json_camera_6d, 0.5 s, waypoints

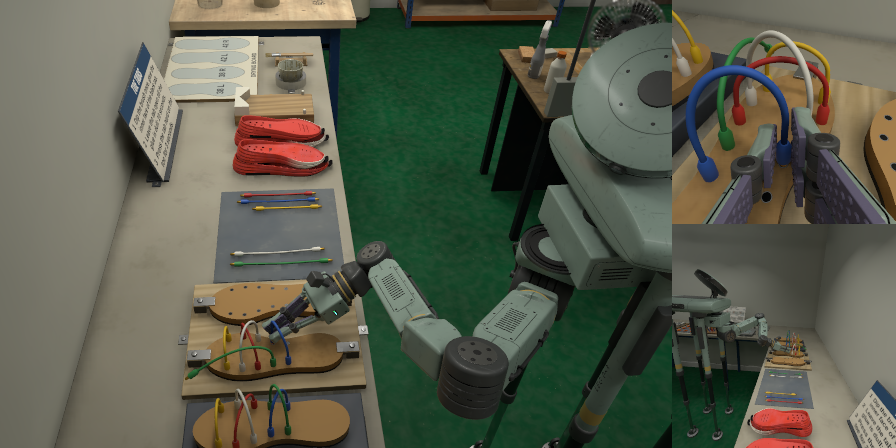R -120 215 1197, -84 55 -3, -43 -62 66, 10. Base. Camera 1027, 3 -75 -66
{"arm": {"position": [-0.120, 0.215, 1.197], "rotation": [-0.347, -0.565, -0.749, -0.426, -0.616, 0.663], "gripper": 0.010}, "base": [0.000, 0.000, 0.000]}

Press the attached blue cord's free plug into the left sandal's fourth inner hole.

{"arm": {"position": [-0.120, 0.223, 1.204], "rotation": [-0.353, -0.561, -0.749, -0.426, -0.616, 0.663], "gripper": 0.000}, "base": [0.000, 0.000, 0.000]}
